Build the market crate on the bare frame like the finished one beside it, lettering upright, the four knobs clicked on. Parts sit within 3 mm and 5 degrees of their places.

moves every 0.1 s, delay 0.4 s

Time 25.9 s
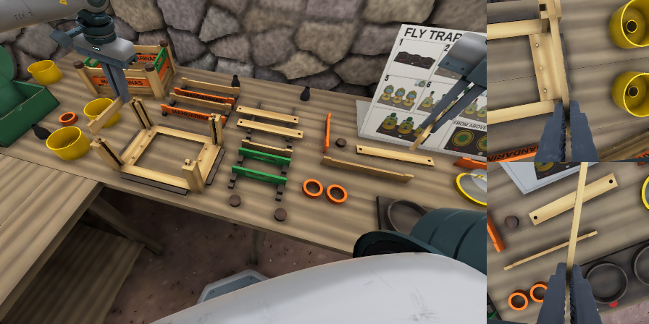C554 R605587336500600500569500427007e659556282 L411600379483598502405483527007e380529303 E482554

L500508499
L500505500501500500500
L501502499502500499500
L501501499
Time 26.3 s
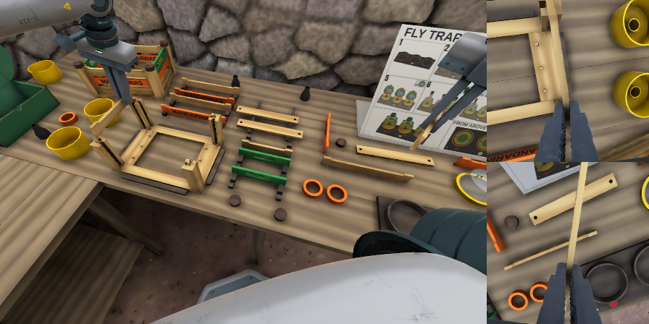C554 R605587336500600500569500427007e659556282 L411604379483598502405483527007e381531304 E482554

L501501498502500497500
L500501498500500496500
L499502498499500492500
L499503499498500490500
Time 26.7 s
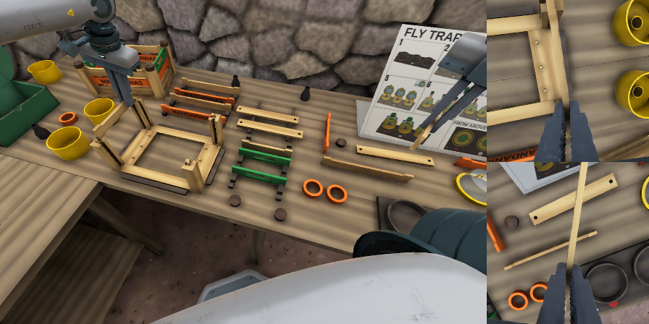C554 R605587336500600500569500427007e659556282 L412605379483598504405483527007e380532303 E482554

L498507499497500488500
L497508499497500489500
hold
hold
